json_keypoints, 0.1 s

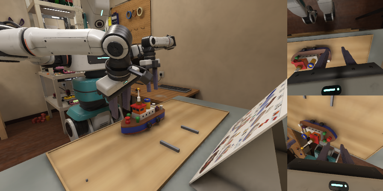R 451 -158 965, -42 28 -86, 2 -95 -32, 44. L 331 175 961, 10 0 -100, -2 100 0, 55. Base. Camera 837 -449 1161, -65 70 -29, 74 67 -3
{"right": {"points": [501.3, -192.5, 1068.1, 450.1, -128.2, 975.1, 451.2, -188.6, 954.6]}, "left": {"points": [319.3, 174.2, 1080.1, 330.0, 211.8, 960.7, 331.8, 137.3, 960.6]}, "base": [0.0, 0.0, 0.000]}

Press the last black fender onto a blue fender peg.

{"done": true}
